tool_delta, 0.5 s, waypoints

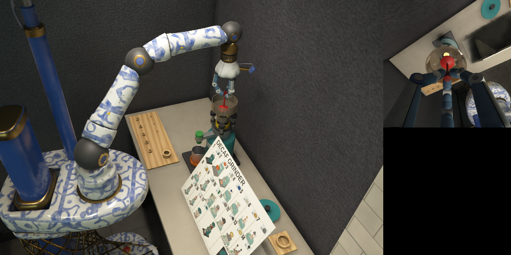R 147 783 1068, 1 100 -1, -63 0 -78, 9, tips 0 -12 147, 11 7 146, -11 6 146. Base. Camera 1957, 1 67 74, 100 -2 0

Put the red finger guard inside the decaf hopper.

R499498514502503500491t500504498i495497497m503498498 B500500500
